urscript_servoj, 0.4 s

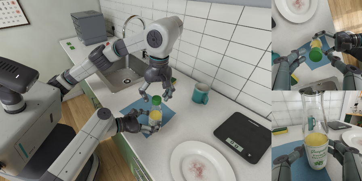R joints 133 25 -96 105 -143 49 -11, 714 111 73, 82 51 -26, 53 -85 0, 50, tips 0 -34 145, 12 33 146, -12 33 146. L joints 144 11 -94 35 -73 116 -133, 714 113 204, 0 0 -100, -94 -35 0, 56, tips 0 37 146, 12 -36 146, -12 -37 147. Torso joints 75. Camera 720 -263 560, -17 74 -65, 98 19 -4
servoj([2.3213, 0.4286, -1.6761, 1.8383, -2.5000, 0.8493, -0.1847]) # right
rq_move(154) # right
set_thumb([0.000, -0.034, 0.145]) # right
set_index([0.012, 0.033, 0.146]) # right
set_middle([-0.012, 0.033, 0.146]) # right
servoj([2.5116, 0.1902, -1.6404, 0.6047, -1.2824, 2.0238, -2.3246]) # left
rq_move(141) # left
set_thumb([0.000, 0.037, 0.146]) # left
set_index([0.012, -0.036, 0.146]) # left
set_middle([-0.012, -0.037, 0.147]) # left
set_torso([0.075])

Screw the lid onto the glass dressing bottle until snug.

servoj([2.3187, 0.4353, -1.6819, 1.8217, -2.4953, 0.8275, -0.1973]) # right
rq_move(184) # right
set_thumb([0.000, -0.009, 0.137]) # right
set_index([0.012, 0.013, 0.141]) # right
set_middle([-0.012, 0.012, 0.141]) # right
servoj([2.6632, 0.2645, -1.8822, 0.7081, -1.0425, 2.0003, -2.3321]) # left
rq_move(139) # left
set_index([0.012, -0.037, 0.146]) # left
set_torso([0.076])
